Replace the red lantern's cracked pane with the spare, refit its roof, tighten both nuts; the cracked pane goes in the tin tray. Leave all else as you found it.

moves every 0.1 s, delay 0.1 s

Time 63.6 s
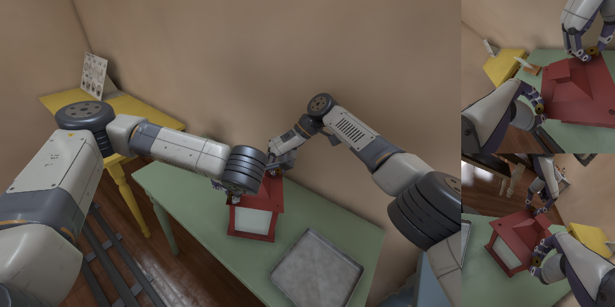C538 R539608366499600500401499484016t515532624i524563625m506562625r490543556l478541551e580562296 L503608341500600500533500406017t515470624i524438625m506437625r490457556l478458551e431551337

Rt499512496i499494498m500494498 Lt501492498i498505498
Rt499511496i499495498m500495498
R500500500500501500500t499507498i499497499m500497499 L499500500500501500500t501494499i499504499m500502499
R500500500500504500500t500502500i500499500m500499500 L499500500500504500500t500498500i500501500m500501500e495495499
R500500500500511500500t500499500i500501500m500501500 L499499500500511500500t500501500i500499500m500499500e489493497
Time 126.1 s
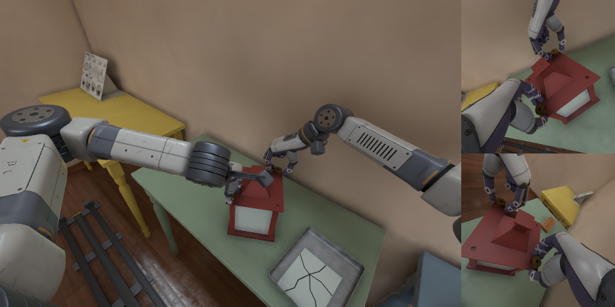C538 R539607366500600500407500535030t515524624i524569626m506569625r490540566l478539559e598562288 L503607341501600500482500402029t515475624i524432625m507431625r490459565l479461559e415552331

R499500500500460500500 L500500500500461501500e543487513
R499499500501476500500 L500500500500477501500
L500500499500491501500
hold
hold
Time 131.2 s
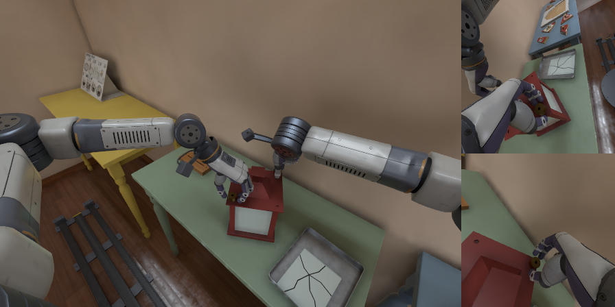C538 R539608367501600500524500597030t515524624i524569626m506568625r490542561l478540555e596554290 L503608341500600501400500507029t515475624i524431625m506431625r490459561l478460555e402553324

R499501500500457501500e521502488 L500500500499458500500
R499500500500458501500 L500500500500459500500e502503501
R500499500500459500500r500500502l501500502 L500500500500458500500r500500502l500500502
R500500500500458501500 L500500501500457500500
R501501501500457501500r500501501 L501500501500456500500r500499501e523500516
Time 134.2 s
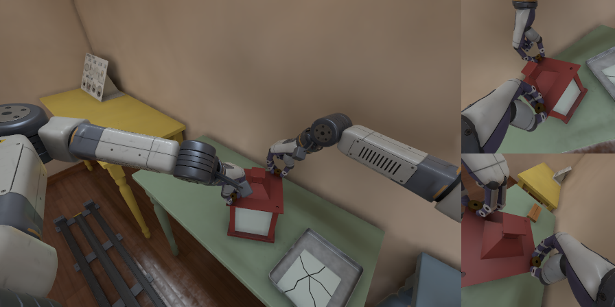C538 R539609367501600500434501575016t515531624i524562625m506561625r490540560l479540555e605561284 L503609340500600500437500422015t517467624i523437625m505439624r491460562l480461556e406549326

R500500501500543500500t501507498i500495498m500498499r500501497l500501498 L500500500500542500500t498486495i499506498m500507497r499500497l500500498
R500500501500541500500t501505499i500496499m500499500l500501498 L500499500500541499500t498488496i500505499m500506498l500500498e494496494
R500500501500541500500e486497510 L501500500500541499500t498491497i500504499m500505498r500499497l500500498e496496498
R500500500500541500500t502511498i499495499m500497499r499502500 L501500501500541500500r500499498l500499498
R500500500500542500500t502513496i498494498m500496498r499502500 L501500500500541500500m500506497e510513508
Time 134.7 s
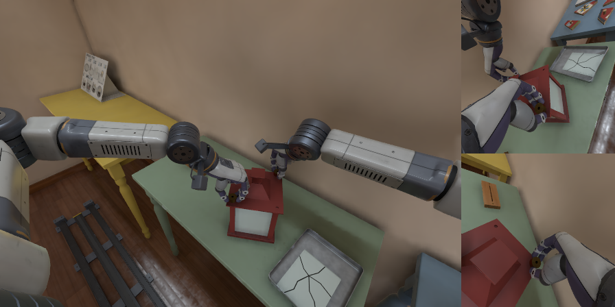C538 R539609366500600500499500600018t514529624i524562626m506562625r490541557l479541552e603556286 L503610341500600500402500482017t516469624i524437625m506438625r490460558l479460553e399548321

R500500501500544500500t502510497i499495498m500497498r499502499l500501499 L501500500500545500500t499488496i499505498m500507497r499499499l500499499e515522512
R500500501500549500500t502507498i499496499m500498499 L500500500500549500500t499483495i498507498m500509497l500499499
R500500501500554500500i499496499e455500519 L500500500500554500500t500479493i498509497m500510496r500499499
R501500501500556500500t503512497i499494499m500497499l500500501 L501500500500557500500t499480493r500498499
R500500500500547499500t503516495i499493497m500495498 L501500499499548500500t500479493m500511495
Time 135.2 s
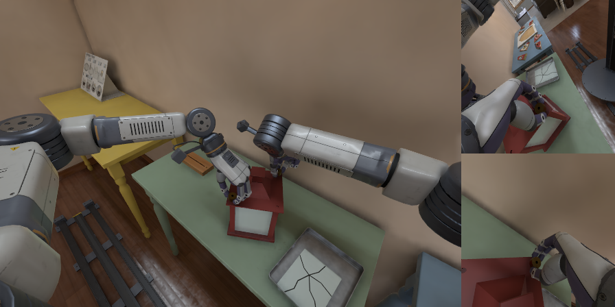C538 R539609366499600500573500568018t514529624i524562625m506562625r490543556l478542551e587556294 L503609341500600500420500560016t516468624i524437625m506438625r490458556l478458551e408555327

R500500500500526499500l501500500 L501499499499527500500t499480493
R501500500500509500500t504515496i499493498 Lt499482494m500510496
Rt505516495m500495498l500500499 Lt499483494i499507497m500509496
Rt505519494i498491497m499493497 Lt499486495i499505498m500508497
Rt503515496i498493498m499495498 Lt499488497i499504499m500506498
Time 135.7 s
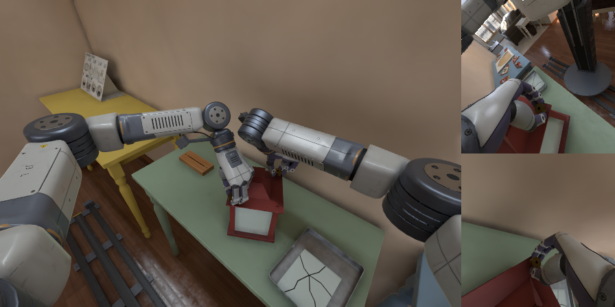C538 R539609366500600501591500541017t514530624i524562625m507562625r489543556l478542551e575557297 L503609341500600499444501583016t515469624i524438625m506438625r490457556l478458551e418557332

R501500501499497500500t501506499i499497499m500498499 L500499499501496500500t500495499i499502500m500502499
R501500500499491500500t500499500i500501500m501501500l501500500 L500499499501491500500t500501500i500499500m500499500
R501500500500473500500t500497500i501503500m501504500e526494493 L500500500500474501500t500502500i500497500m500497500e478496490
R501500501500456501500t500496500i501505500m500506500 L500500500500456501500t500504500i500495500m500496500
R501500500499447501500 L500500500500446500500m500496500
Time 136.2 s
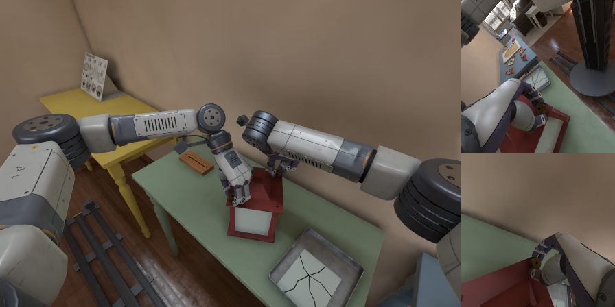C538 R539609366501600500579499561022t514527624i524564625m507564624r489543556l478542551e579557296 L503609341499600500426500567021t515471624i524435625m506436625r490457556l478458551e415557330

R500500499499447500500t500498500i500503500e545498481 L500500499500447499500i500498500e466486479
R499500499500450500500 L500500500500451499500t500502500m500498500r500500503l500501501
R500500500500454501500i499502500r500498503l500499501 L500500500500456499500i500499500r500501504l501502505
R500501500500458501500m500501501r500499503l501498505e527502484 L500500500500459500500m500499500r500502507l500502504
R500500500500459501500t501500500r500498507l500498504e520499487 L500500500500460500500l500501503e495489496
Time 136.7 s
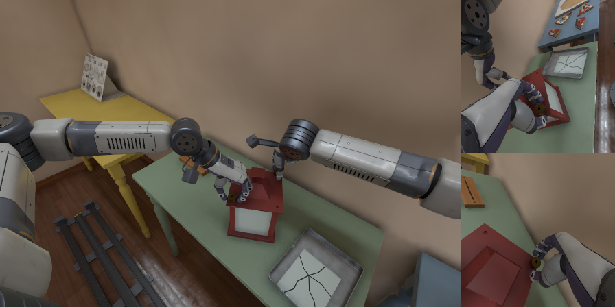C538 R539609366501600500507500600028t514525624i524568625m506567625r490542557l478541551e599556288 L503609341500600500401500490028t515475624i524432625m506432625r490458559l479460553e400551322

R500499500500460501500l501498506 L500500500500459500500r500500503l500501505
R500499501500459501500r500500504e510503493 L500499500500459500500r500500502
R500501500500459501500r500500502l501500504 L501500500500458500500r500501503
R501500501500458501500r500500502 L501500501500457499500e522499515
R500500501500456501500 L501500501500456499500
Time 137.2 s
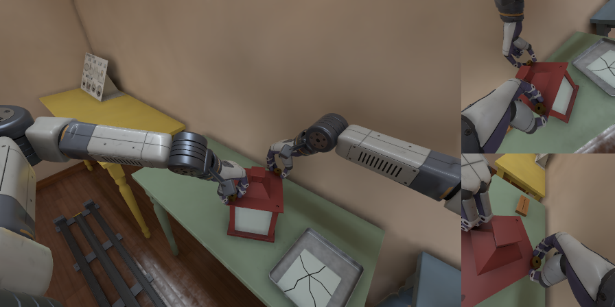C538 R539608366501600500441501581029t515525624i524569625m506569625r490541564l479539559e606557284 L503609340499600500430499428029t515475624i524431625m506432625r490459565l478461559e402548323

R500500500500454500500 L500500501500454500500
R500501499500452500500r500499501 L500500500500452501500e547498524
R500500500500452500500 L500500500500453501500
R499500501500454500500 L500500501500454501500
R499500500500458500500 L500501500500458501500e545497514
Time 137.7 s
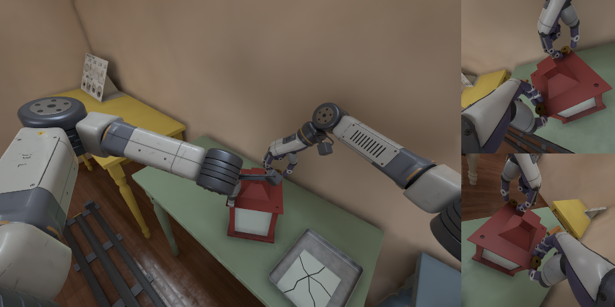C538 R539610366500600499401500516029t515524624i524569625m506569625r490540566l479539559e595564290 L503609341501600500501500400029t515475624i524431625m506432625r490460566l478461559e420549333

R499500500501473500500 L500500500500472501500
R500500499501488500500
L500500499
hold
hold
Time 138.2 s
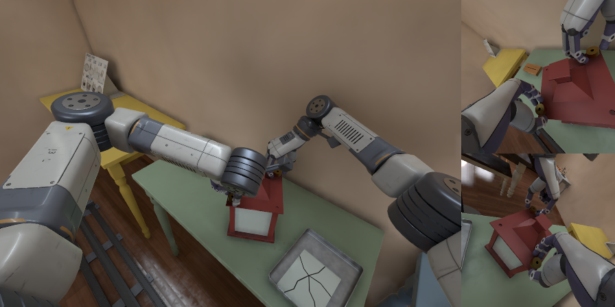C538 R539609366500600500401500484029t515525624i524569625m506569625r490540566l479539559e580563296 L503609341500600500533500406029t515475624i524431625m506432625r490460566l478461559e432548337

hold
R500500501t500505500i500495500m500495500 Lt500495500i500504500m500505500
R501500501500501500500 L500500500500501500500
Rt500505500i500495500m500495500 Li500504500
R500500501500503500500t500504499m500497499 L500500500500503500500t501500500i500499500m500499500
